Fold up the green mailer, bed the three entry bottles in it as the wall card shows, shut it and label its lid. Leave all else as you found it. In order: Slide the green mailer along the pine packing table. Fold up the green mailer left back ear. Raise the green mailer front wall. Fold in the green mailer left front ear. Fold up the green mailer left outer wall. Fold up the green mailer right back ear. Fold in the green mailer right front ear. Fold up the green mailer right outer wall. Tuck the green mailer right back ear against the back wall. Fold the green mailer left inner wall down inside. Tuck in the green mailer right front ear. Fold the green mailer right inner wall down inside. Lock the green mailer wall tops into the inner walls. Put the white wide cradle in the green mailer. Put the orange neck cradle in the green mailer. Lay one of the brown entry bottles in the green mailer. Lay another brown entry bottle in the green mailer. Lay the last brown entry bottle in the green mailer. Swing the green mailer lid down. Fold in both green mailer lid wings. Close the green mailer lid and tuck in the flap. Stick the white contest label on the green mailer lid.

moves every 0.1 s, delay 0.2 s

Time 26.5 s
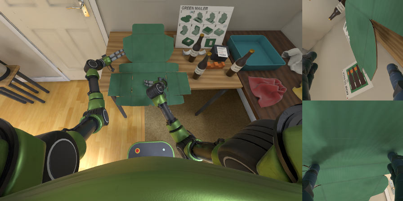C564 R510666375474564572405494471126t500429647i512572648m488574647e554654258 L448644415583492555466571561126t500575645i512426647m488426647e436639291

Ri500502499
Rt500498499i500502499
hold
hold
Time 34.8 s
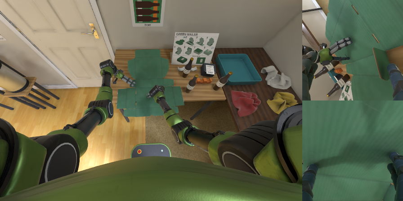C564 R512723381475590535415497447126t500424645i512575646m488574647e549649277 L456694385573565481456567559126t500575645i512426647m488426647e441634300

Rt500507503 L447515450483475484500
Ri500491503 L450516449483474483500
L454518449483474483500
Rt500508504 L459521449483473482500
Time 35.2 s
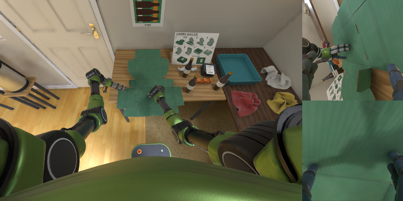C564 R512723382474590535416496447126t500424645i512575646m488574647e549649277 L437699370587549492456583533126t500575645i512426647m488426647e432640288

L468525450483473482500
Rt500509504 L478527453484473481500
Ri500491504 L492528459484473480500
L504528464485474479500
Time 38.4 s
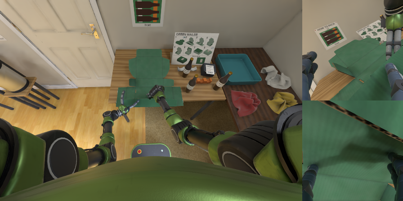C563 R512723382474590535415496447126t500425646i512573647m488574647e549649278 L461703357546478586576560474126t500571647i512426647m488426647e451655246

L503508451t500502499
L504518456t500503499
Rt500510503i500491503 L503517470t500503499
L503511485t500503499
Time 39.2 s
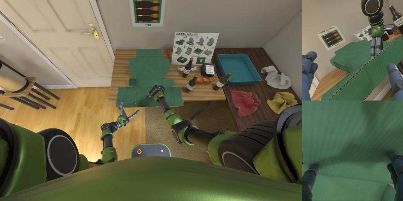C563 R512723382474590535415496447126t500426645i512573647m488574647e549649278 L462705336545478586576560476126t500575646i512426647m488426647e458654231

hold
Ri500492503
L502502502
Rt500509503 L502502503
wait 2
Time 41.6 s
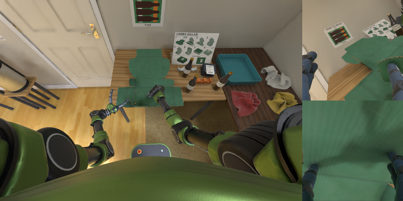C564 R512723382474590535415496447126t500425646i512573647m488574647e549649277 L445697360546478586576560476126t500576645i512426647m488426647e447654251

L545504491
Ri500495502 L536506490
L522505492
L506502498t500501500
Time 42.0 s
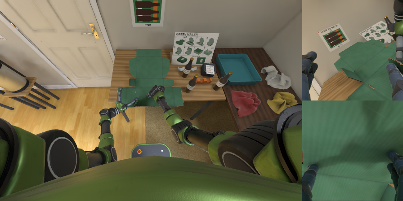C563 R512723382474590535415496447126t500425645i512574646m488574647e549649278 L461696360545478586576560476126t500574646i512426647m488426647e451655244

Rt500506503 L484498506t500502499
L464496512
Ri500496502 L451498510
L446502504t500501500
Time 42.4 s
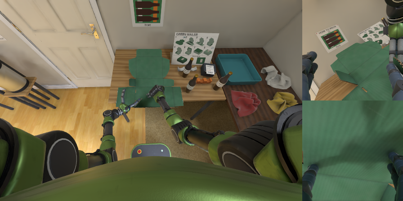C563 R512723382474590535415496447126t500425646i512573646m488574647e549649278 L459696360545478586576560476126t500575645i512426647m488426647e451655246

L447509494
Ri500496502 L454516482498499500500
L472527467495498498500t500499500
L490537456491496496500
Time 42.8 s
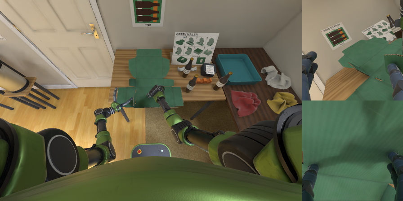C563 R512723382474590535415496447126t500425646i512573647m488574647e549649277 L442698359545478586576560475126t500576645i512426647m488426647e446654253

Rt500505502i500497502 L502547451488493494500
L504551458486490493500
Ri500497501 L499556480484486493500
L493549503483484493500
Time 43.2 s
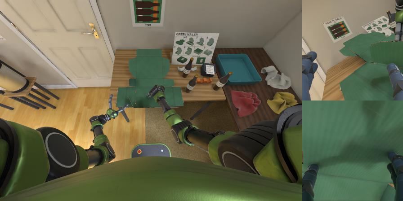C563 R512723382474590535415496447126t500425646i512573648m488574647e549649278 L438710346540484590580554474126t500575645i512426647m488426647e448655247

Ri500498500 L487526524486485493500
L488497530490488492500
L496469524493493489500
L509455513495497486500
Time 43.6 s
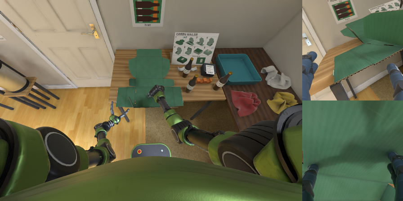C563 R512723382474590535415496447126t500425646i512573647m488574647e549649277 L435723348522498598589541481126t500575645i512426647m488426647e447654249

Rt500505501 L526456505496499484500
L538465503497500484500
Ri500498501 L542479502498500488500t500499501
L537488501
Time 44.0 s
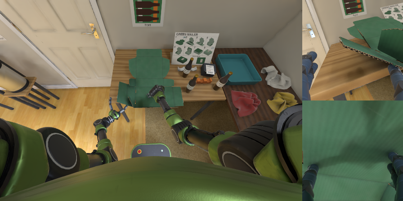C563 R512723382474590535415496447126t500425645i512573647m488574647e549649278 L438711352519501598594527482126t500575645i512426647m488426647e454655240

L525495500
R502512495i500498501 L508500500t500503499
L484506500501500501500
Rt500504503 L466513499502500505500t500505498
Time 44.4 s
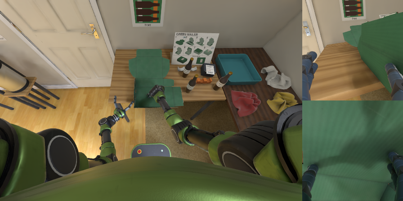C563 R512723382474590535415496447126t500425645i512573647m488574647e549649278 L448706352519500598596520481126t500572647i512426647m488426647e455654235

Ri500499501 L457522497503500512500t500505498
Ri500499500 L462527490503500517500
L475525475503500516500t500503499
L488520465501500511500t500500499
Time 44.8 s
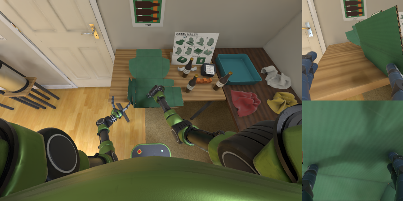C563 R512723382474590535415496447126t500425646i512573647m488574647e549649278 L437712351519499598594530482126t500576645i512426647m488426647e452655242

Rt500504501 L497512470500500506500t500498500
Lt500498501
Ri500500501
hold
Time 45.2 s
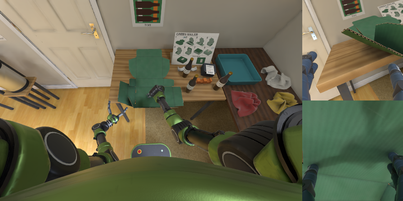C563 R512723382474590535415497447126t500425646i512573646m488574647e549649278 L433717342519500598590539482126t500576645i512426647m488426647e454655240

hold
hold
hold
Ri500500499
L501500500
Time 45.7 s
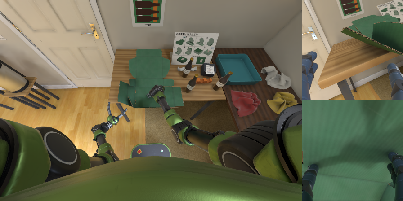C563 R512723382474590535415496447126t500425646i512574647m488574647e549649278 L433717341519500598590539482126t500575646i512426647m488426647e454655240

hold
L501500500
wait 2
Ri500500501 L519498493501498492500t500494500i500506500m500506500
Rt500503501 L536495488502497484500t500488500i500512500m500512500
L548493489502495477500i500512500m500512500
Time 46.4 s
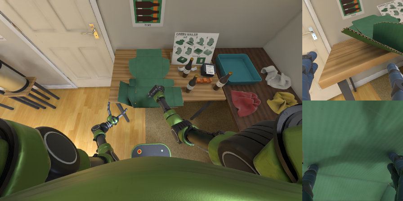C563 R512723382474590535415497447126t500425646i512574646m488574647e549649278 L434716341519500598591538483126t500574646i512428647m488428647e455655239

L547492496502494476500t500490499i500511499m500511499
L533495501501495482500t500490500i500511500m500511500
L518498504t500489500i500511500m500511500
L506500512500499496500t500489500i500512500m500512500
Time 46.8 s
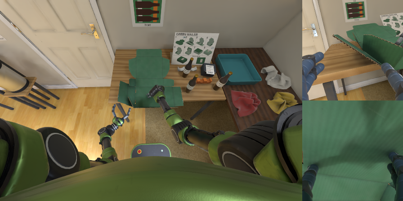C563 R512723382474590535416496447126t500425645i512574647m488574647e549649278 L446714338513494599598516488102t500561646i512442647m488442647e458654232

L502500521t500489500i500512500m500512500
L501501528t500489500i500512500m500512500
L501501528500500502500t500489500i500512500m500512500
L502498521499500512500t500489500i500505500m500505500
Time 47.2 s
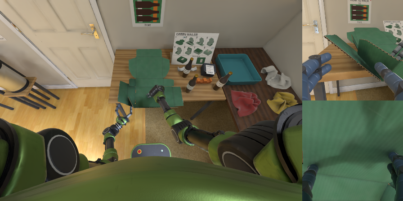C563 R512723382474590535416496447126t500425645i512574647m488574647e549649278 L449713344511493599599510490071t500546646i512458647m488458647e456654235

L502496511497499523500t500495500i500505500m500505500
L504494504496498532500t500495500i500503500m500503500
L504494500495498536500t500493498i500507499m500507499
Rt500503502 L506493500494497536500t500483496i500513498m500513498
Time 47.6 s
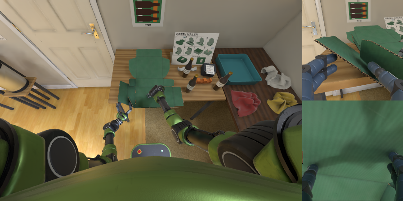C564 R512723382474590535416496447126t500425645i512574647m488574647e549649277 L449713349511497599596525490055t500537646i512464647m488464647e456654233

L506492500494496536500i500513498m500512498
L507492500494494536500t500489498i500510498m500506499
L508493500494494536500t500495500i500509499m500503500
L509495500495493536500t500498500i500507499m500500501
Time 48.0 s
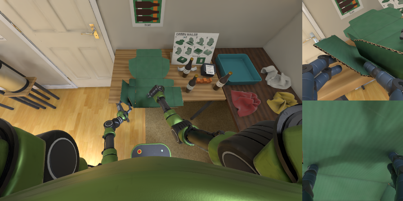C563 R512723382474590535415497447126t500425646i512574647m488574647e549649278 L450710349506508600576564490035t500526644i512470646m488477645e457652222

L510496500496494535500t500500501i500504500m500498501
L511497501497495534500t500501501i500502500m500497501
Rt500502501 L512498501497496533500i500501500
Ri500500499 L512500501498496533500t500502501m500498501
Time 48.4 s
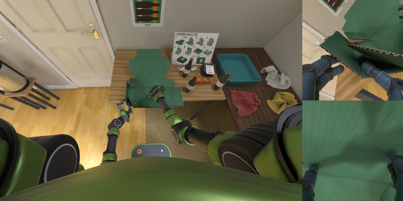C563 R512723382474590535415497447126t500425646i512574647m488574647e549649278 L452708348494513599547588491035t500527645i512473646m488476646e452651216

Rt500503500 L511502501499497534500i500501500m500498500
L510503501499498536500i500500499
L510504502499499537500t500502500
Ri500499501 L510504502499500538500
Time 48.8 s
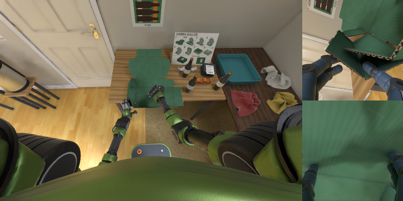C563 R512723382474590535415497447126t500424645i512574646m488574647e549649278 L455707348487512598517598490037t500527645i512473647m488474646e446651218

L510505502499500538500i500501500
L510506502499500538500
Rt500503502 L511508501499499538500i500500501
L510508501499500534500
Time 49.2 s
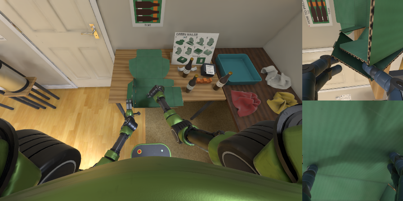C563 R512723382474590535416496447126t500425645i512575646m488574647e549649278 L458707349482506598471595489037t500527645i512472646m488473646e443653225

Rt500504502i500498501 L506508501499500524500t500508501i500496500m500495500
Rt500504502 L502506501499500509500
L497503501500500492500
L494501500500500480500
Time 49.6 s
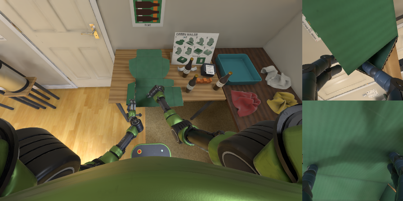C563 R512723382474590535415497447126t500425645i512575646m488574647e549649278 L460708349481501598445583489042t500529645i512469647m488470646e445654231

Ri500498502 L493500500500500473500
Ri500498502 L494499500500500470500
L495499500500500470500
L495499500501500470500
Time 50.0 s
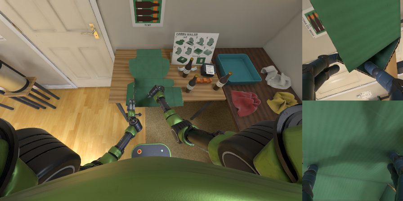C563 R512723382474590535416497447126t500425645i512575647m488574647e549649278 L459708349482505598465593489046t500532645i512468646m488468646e444653226

Ri500497501 L496499500501501470500t500496500i500507500m500505500
L497500499501501469500
Ri500497500 L498500499500502469500
L499500495501501473500
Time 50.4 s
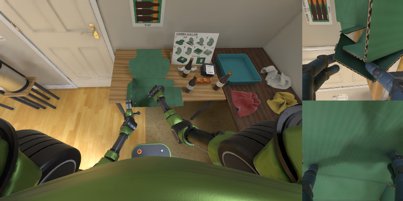C563 R512723382474590535416496446126t500425645i512574647m488574647e549649278 L456707349484510598500599490044t500531645i512469647m488470646e445652219

L501500485501501482500
L504501473t500505500i500495500m500494500
Rt500504502 L507501466i500493500
R503508496 L508502467t500505500i500493499
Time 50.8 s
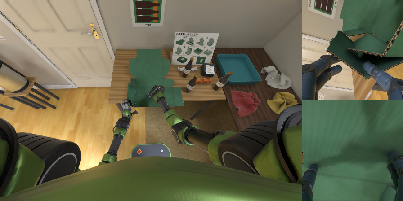C563 R512723382474590535416497447126t500425645i512575646m488574647e549649278 L454707346489513599528596491039t500529645i512472647m488473646e447650213

R503499496i500496502 L508502478i500497499
R503488497 Li500501500
R503478498
R502474499t500502500i500501500
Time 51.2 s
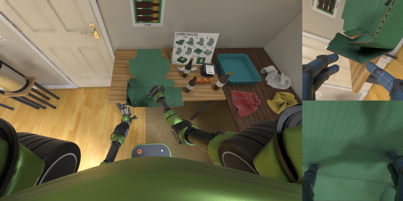C564 R512722381475591534416496446126t500426647i512572647m488574647e550649276 L455707336489513599529595491050t500534645i512466646m488467646e445647205

R501482499t500498499
Rt500497498i500502499
R501498499t500497499
hold
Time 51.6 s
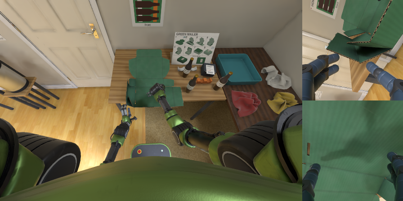C564 R512715381474591534416496446126t500427647i512573647m488574647e550650275 L455707336489513599529595491050t500534645i512467646m488467646e445647205

hold
hold
hold
L507501497
